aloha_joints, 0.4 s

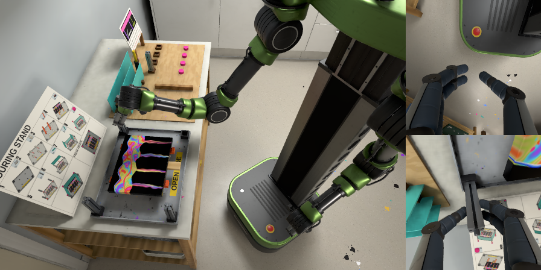R joints 18 25 95 -43 -101 -77, 623 -489 904, 45 -23 -86, 57 81 8, 17, tips 0 -17 144, 12 17 146, -12 18 146. L joints 1 -31 94 -1 -100 -1, 147 223 532, 5 0 -100, -100 0 -5, 20, tips 0 19 145, 12 -18 146, -12 -18 146. Torso joints 546. Base. Camera 652 291 1748, -28 -50 -82, -86 52 -2
[0.020, -0.542, 1.641, -0.012, -1.751, -0.018, 0.16, 0.000, 0.019, 0.145, 0.012, -0.018, 0.146, -0.012, -0.018, 0.146, 0.317, 0.437, 1.659, -0.757, -1.761, -1.341, 0.13, 0.000, -0.017, 0.144, 0.012, 0.017, 0.146, -0.012, 0.018, 0.146, 0.546, 0.000, 0.000, 0.000]

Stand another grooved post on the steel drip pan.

[0.019, -0.542, 1.642, -0.012, -1.752, -0.017, 0.16, 0.000, 0.020, 0.146, 0.012, -0.018, 0.147, -0.012, -0.018, 0.147, 0.317, 0.437, 1.656, -0.756, -1.760, -1.341, 0.19, 0.000, -0.021, 0.144, 0.012, 0.021, 0.147, -0.012, 0.022, 0.146, 0.546, 0.000, 0.000, 0.000]
